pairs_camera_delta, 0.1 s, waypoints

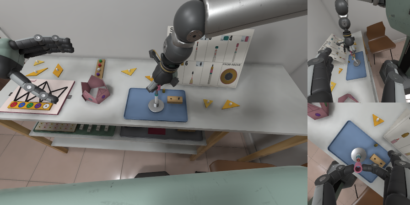R 20 -68 570, -19 33 93, 77 -54 35, 13, tips 0 -17 128, 23 78 145, 0 13 130, -23 78 145. L -246 -82 348, 93 18 31, -13 98 -18, 126, tips 0 76 145, 23 -74 147, 0 -74 147, -23 -74 147. Camera 604, 0 -56 -83

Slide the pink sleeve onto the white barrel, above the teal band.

R: position x=+0 y=+0 z=-1 grip=-13 thumb thumb_x=+0 thumb_y=+4 thumb_z=-2 index index_x=+0 index_y=+0 index_z=+0 middle middle_x=+0 middle_y=-7 middle_z=-4 ring ring_x=+0 ring_y=+1 ring_z=+0 | L: position x=+0 y=+0 z=+0 rotation rx=+0.0 ry=-0.1 rz=+0.0
